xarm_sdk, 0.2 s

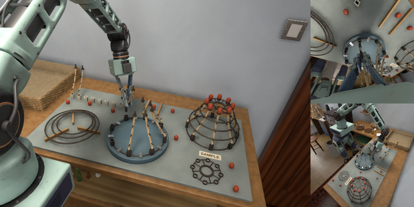R 565 -70 150, -24 -24 -94, 71 -70 0, 7. Base. Camera -164 -320 686, 81 15 -57, 23 -97 8
arm.set_servo_cartesian([565.0, -69.8, 150.3, 179.9, 19.6, 45.2])
arm.set_gripper_position(44)
base.move(0.0, 0.0, 0.0)

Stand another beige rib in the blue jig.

arm.set_servo_cartesian([564.5, -69.9, 147.3, 179.9, 19.6, 45.3])
arm.set_gripper_position(0)
base.move(0.0, -0.1, 0.0)
